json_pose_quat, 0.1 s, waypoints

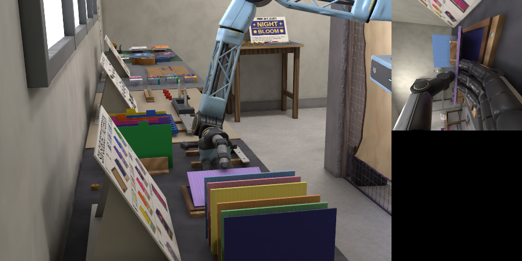R 634 257 62, -24 95 -20, 5 -19 -98, 5, tips 0 -15 175, 30 13 178, 0 13 178, -30 13 178. Camera 561 1594 526, 11 -96 -26, -99 -10 -2
{"arm": {"position": [0.634, 0.257, 0.062], "rotation": [0.630, -0.767, -0.097, 0.075], "gripper": 0.005, "thumb": [0.000, -0.015, 0.175], "index": [0.030, 0.013, 0.178], "middle": [0.000, 0.013, 0.178], "ring": [-0.030, 0.013, 0.178]}}

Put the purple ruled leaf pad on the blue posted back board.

{"arm": {"position": [0.638, 0.246, 0.059], "rotation": [0.626, -0.770, -0.099, 0.076], "thumb": [0.000, -0.016, 0.175], "index": [0.030, 0.012, 0.178], "middle": [0.000, 0.012, 0.178], "ring": [-0.030, 0.012, 0.178]}}
